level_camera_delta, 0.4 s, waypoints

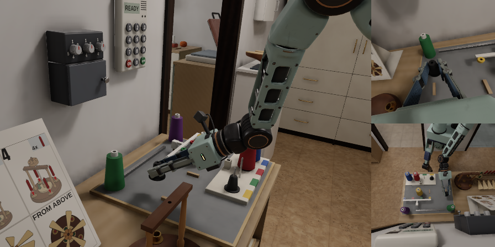R -41 402 721, -79 55 26, 30 -1 95, 28. Base. Camera 499, 3 35 94, 100 -8 0

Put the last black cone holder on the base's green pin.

R630457551500498500489
